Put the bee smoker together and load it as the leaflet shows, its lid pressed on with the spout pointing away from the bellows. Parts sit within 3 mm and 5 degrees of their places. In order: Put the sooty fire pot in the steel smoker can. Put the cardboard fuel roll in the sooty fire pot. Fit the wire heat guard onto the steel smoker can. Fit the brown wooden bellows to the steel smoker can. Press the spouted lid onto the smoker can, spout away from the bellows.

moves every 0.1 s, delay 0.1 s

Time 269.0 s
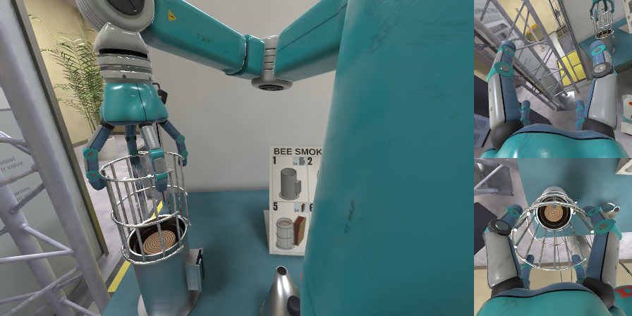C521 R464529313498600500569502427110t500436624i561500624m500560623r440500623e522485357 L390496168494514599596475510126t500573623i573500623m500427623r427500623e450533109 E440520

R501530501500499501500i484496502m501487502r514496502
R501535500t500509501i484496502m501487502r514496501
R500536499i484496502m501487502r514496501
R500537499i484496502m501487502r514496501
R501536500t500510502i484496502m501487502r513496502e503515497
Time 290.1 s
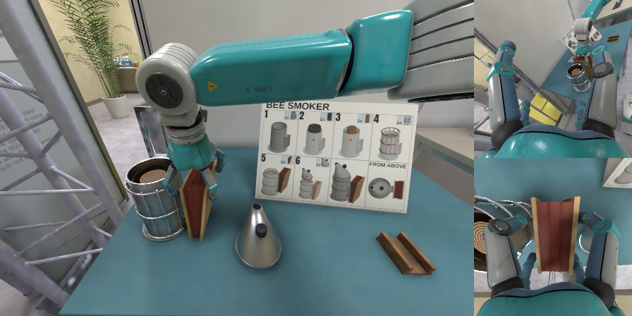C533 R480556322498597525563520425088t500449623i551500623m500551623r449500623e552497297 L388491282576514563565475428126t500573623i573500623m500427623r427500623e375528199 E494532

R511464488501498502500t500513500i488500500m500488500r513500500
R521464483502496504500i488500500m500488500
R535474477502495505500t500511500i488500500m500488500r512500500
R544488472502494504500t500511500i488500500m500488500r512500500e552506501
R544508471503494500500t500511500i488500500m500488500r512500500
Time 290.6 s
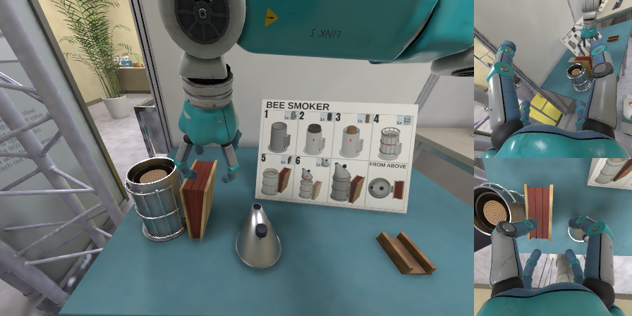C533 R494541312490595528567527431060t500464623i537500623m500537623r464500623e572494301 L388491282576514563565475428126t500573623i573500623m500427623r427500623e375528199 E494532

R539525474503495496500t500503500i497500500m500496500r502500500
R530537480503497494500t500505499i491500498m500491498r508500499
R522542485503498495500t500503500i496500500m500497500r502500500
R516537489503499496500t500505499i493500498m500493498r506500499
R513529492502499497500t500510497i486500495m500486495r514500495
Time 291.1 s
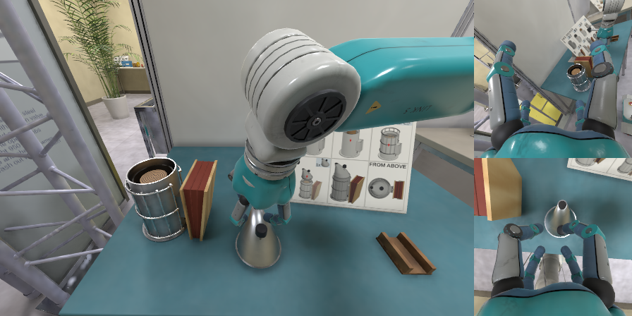C533 R510560302496594533573526437041t500473623i527500623m500527623r472500622e583503296 L388491282576514563565475428126t500573623i573500623m500427623r427500623e375528199 E494532

R508519494501499498500t500501500i497500500m500497500r503500500
R505510496t500506498i490500497m500491497r510500497
R502504498500500499500t500496502i506500503m500506503r494500503
hold
hold
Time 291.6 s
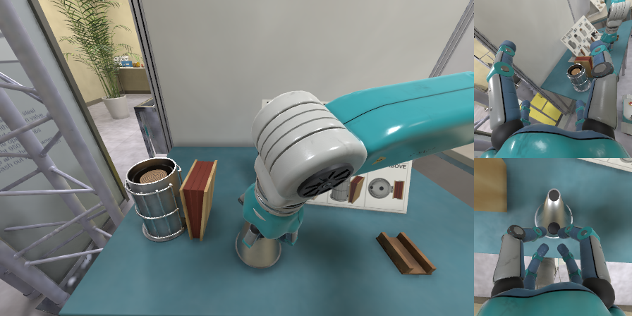C533 R512566300498594534574525438033t500476622i522500622m500523622r477500622e584506294 L388491282576514563565475428126t500573623i573500623m500427623r427500623e375528199 E494532

hold
R501504501
R501511503
R501517505501500500500
R501520507t500504500i496500500m500496500r504500500
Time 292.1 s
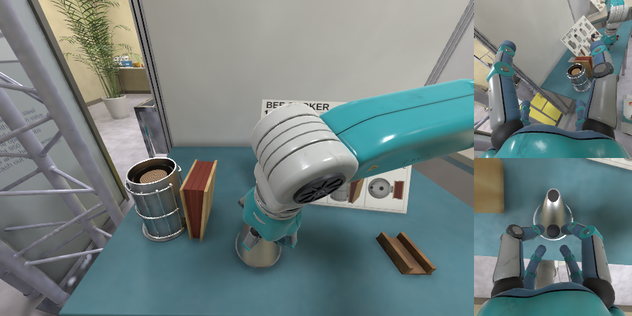C533 R513571302498594535574525438038t500474623i525500623m500526623r474500623e584508293 L388491282576514563565475428126t500573623i573500623m500427623r427500623e375528199 E494532

R500517505r505500500
R500510503500500500500t500504500i495500500m500496500
Rt500504500i495500500m500495500r505500500
R500500500t500504500i495500500r505500500
R500499500t500504500i495500500m500495500r505500500
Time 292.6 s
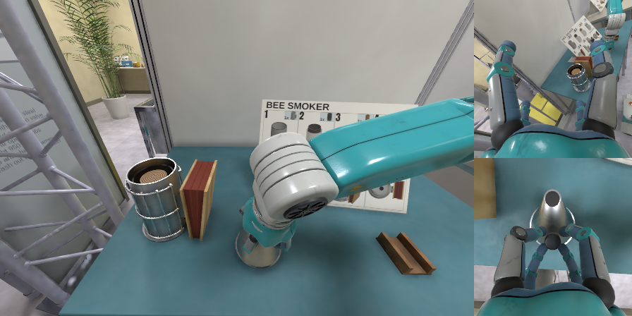C533 R513577304498594535574525438027t500480623i520500623m500520623r480500623e584510292 L388491282576514563565475428126t500573623i573500623m500427623r427500623e376528199 E494532

Rt500504500i495500500m500495500r505500500
Rt500505500i497500500m500495500r505500500
Rt500499500i500500499m500495500r505500500
Rt500505497i491500496m500492496r508500496
Rt500517490i474500484m500476485r524500484
R500498500t500524486i467500478m500470478r531500477
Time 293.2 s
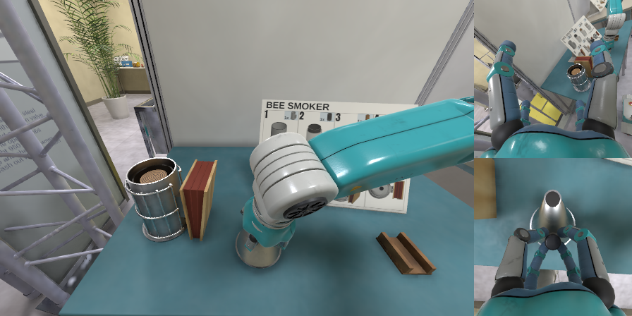C533 R513577304498594535574525438019t500482623i517500623m500515623r485500623e584510292 L388491282576514563565475428126t500573623i573500623m500427623r427500623e376528199 E494532

R500492500t500522487m500472480r529500479
R500484500m500474481r527500481
R498471501499498500500m500475482
R494459501499496500500
R492449502499494500500t500524485i467500475m500472479r530500478
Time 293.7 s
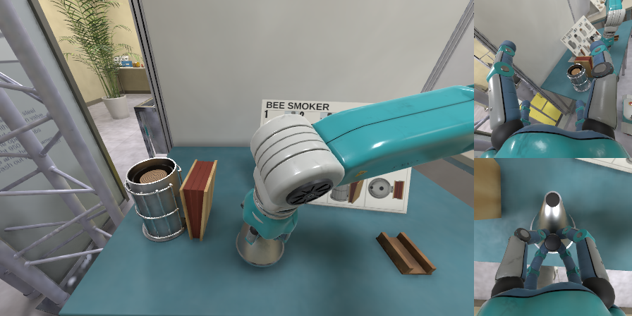C533 R512568304497594534576524439015t500484622i515500622m500513621r487500622e584504295 L388491282576514563565475428126t500573623i573500623m500427623r427500623e375528199 E494532

R490443504498493500500t500526482i464499471m501469475r533499474
R489441505498492501500t500528479i461499466m501466471r535499469
R488442505498491501500i461499466m501466471r535499470
R482446507498486500500i461499466r534499470
R474453510499480499500i462499467m501467472r534499471
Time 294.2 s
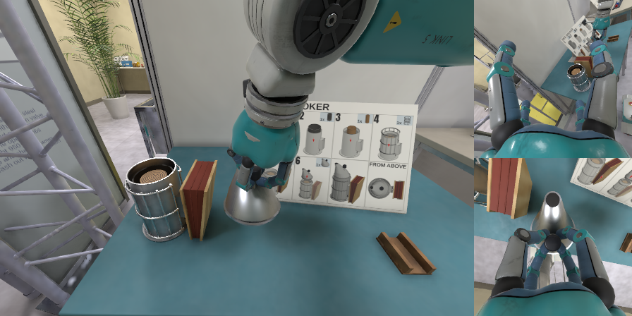C533 R506537307491595530584523451014t500485622i515500622m500512621r488500621e581487302 L388491282576514563565475428126t500573623i573500623m500427623r427500623e375528199 E494532

R465468514499475499500
R460483516500471498500
R458492517501469498500
R457495517502468499500i461499466m501467472r534499471
R457497517503468500500i461499466m501467472r534499471
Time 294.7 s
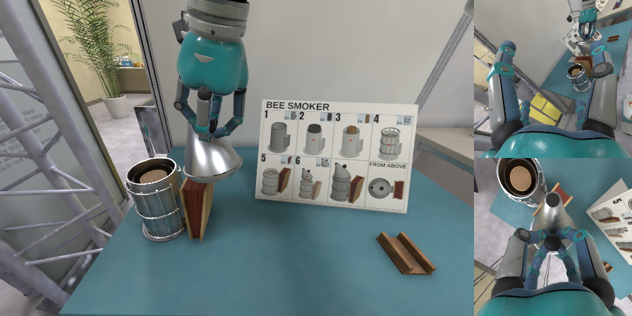C533 R485525315480596522598520500014t500485622i515500622m500512621r488500621e566478304 L388491282576514564565475428126t500573623i573500623m500427623r427500623e376528199 E494532

R458498516503468500500i461499466m501467472r534499471
R461502516502470501500i461499466m501467472r534499471
R464506515500472502500i461499466m501467472r534498471
R471507512499477503500i461499466m502467472r534498471
R478507509499482503500i461498466m502467473r534498471
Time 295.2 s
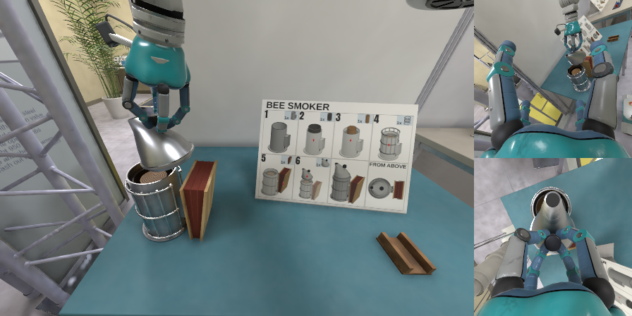C533 R463527324469595509582521553014t500485622i515500622m500512621r488500621e548479301 L388491282576514564565475428126t500573623i573500623m500427623r427500623e376528199 E494532

R486506505500488502500i461498466m502467473r534498471
R492503503500493502500i461498466m502467473r534498471
R496500501i461498466m502467473r534498471
Rt501528479i461498466m502467473r534498472
Ri461498466m502467473r534498472
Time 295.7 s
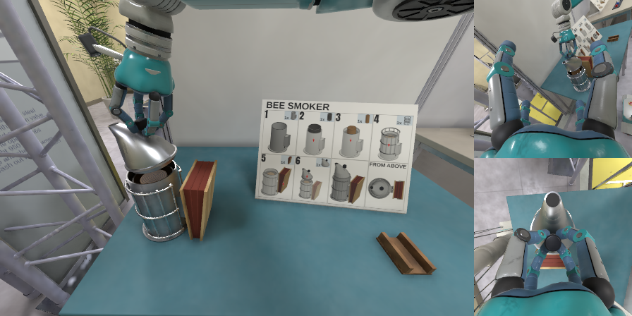C533 R457530326465594503572525565014t500485622i515500622m500512621r488500621e543480299 L388491282576514564565475428126t500573623i573500623m500427623r427500623e376528199 E494532

Ri461498465m502467473r534498471
Ri461498465m502467473r534498471
R501500500500500502500i461498465m502467473r534498471
R501501500500499505500i461498465m502467473r534498472
R502502499501499506500t501529478i461498465m502467473r534498472
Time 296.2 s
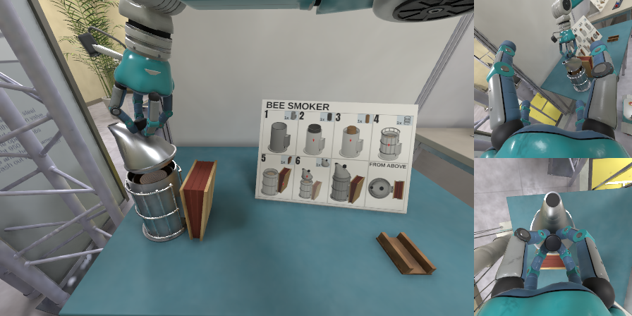C533 R457530326463593503572526565014t500485622i515500622m500512621r488500621e545482299 L388491282576514563565475428126t500573623i573500623m500427623r427500623e376528199 E494532

R502503499501500507500t501529478i461498465m502468474r533498472
R501504499500500508500t501529478i461498465m502468474r533498472
R501504499500500508500t501529478i461498465m502468474r533498472
R501505500t501529478i461498464m503468474r533498472
R500505500t501529478i461498464m503468474r533497472
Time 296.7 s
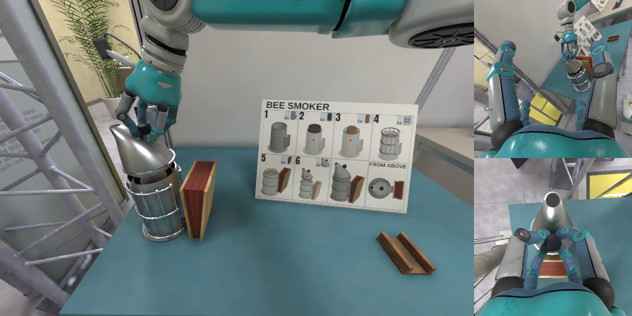C533 R457533326451587504567535565014t500485622i515500622m500512621r488500621e552487300 L388491282576514563565475428126t500573623i573500623m500427623r427500623e375528199 E494532

R499503498500500501500t501529478i461498464m503468474r533497473
Rt501529478i461498464m503468474r533497473
Rt501529478i461498464m503468475r533497473
Rt501529478i461498464m503468475r533497473
R500499500i461498464m503468475r533497473
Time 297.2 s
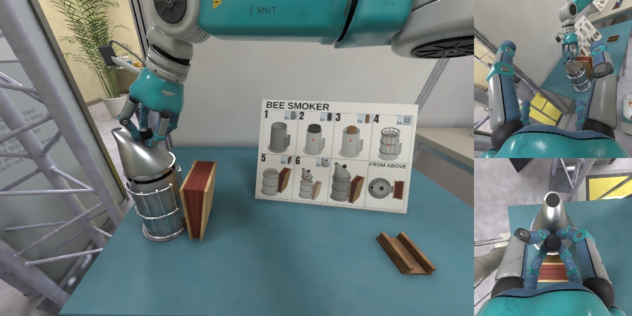C533 R457534326450587504567535565014t500485622i515500622m500512621r488500621e552488300 L388491282576514563565475428126t500573623i573500623m500427623r427500623e375528199 E494532

R500502500t501529477i461498464m503468475r533497473
R500505500t501529477i461498464m503468475r533497473
R500507500t501529477i461498463m503468475r533497473
R500507500t501528478i461498463m503468475r533497473
R500507500t501528479i461498464m503468475r533497474
